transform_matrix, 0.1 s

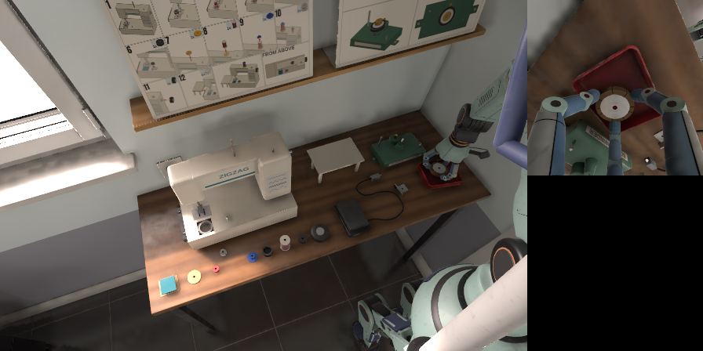R 380 -213 793, 0 0 -100, -35 94 0, 51, tips 0 -33 146, 29 17 146, -29 16 146. Base. Camera -41 505 1740, 53 -11 -84, -30 -95 -6
matrix: -0.937 -0.350 -0.003 0.380 -0.350 0.937 0.003 -0.213 0.002 0.004 -1.000 0.793; gripper: 0.051; thumb: 0.000 -0.033 0.146; index: 0.029 0.017 0.146; middle: -0.029 0.016 0.146
base: 0.000 0.000 0.000

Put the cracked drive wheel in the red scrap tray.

matrix: -0.936 -0.351 -0.002 0.380 -0.351 0.936 0.003 -0.212 0.001 0.004 -1.000 0.781; gripper: 0.036; thumb: 0.000 -0.026 0.144; index: 0.019 0.011 0.143; middle: -0.018 0.010 0.142
